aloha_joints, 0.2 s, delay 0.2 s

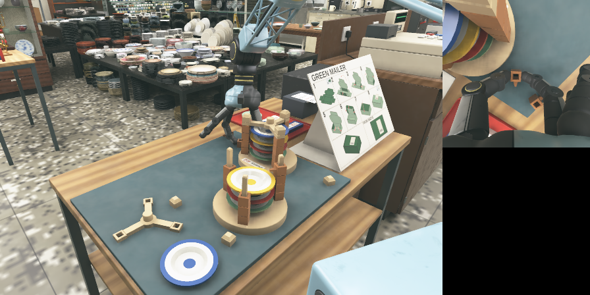R joints 6 69 5 58 2 66 -63, 873 -13 40, -22 12 -97, 51 86 -1, 17, tips 0 -22 175, 30 123 159, 0 18 178, -30 122 159. Torso joints 535. Camera 54 342 480, 83 -29 -47, -33 -94 0
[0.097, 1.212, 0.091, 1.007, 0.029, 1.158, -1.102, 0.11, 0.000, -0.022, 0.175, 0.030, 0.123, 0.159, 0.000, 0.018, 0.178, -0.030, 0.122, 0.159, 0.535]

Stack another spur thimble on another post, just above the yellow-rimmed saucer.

[0.098, 1.193, 0.092, 1.016, 0.031, 1.167, -1.094, 0.01, 0.000, -0.010, 0.171, 0.030, 0.110, 0.168, 0.000, -0.002, 0.169, -0.030, 0.110, 0.168, 0.535]
